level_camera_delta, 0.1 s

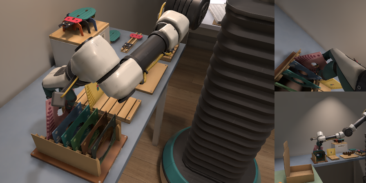R -178 428 435, -3 99 16, -91 -9 39, 11, tips 13 34 123, 24 58 126, 6 61 125, -10 42 58, -22 40 52. Base. Camera 540, 3 65 76, 100 -4 0

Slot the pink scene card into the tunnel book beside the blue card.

R500496501495499501506t502498501i500505499m500501500r500499506l500499503 B500500500
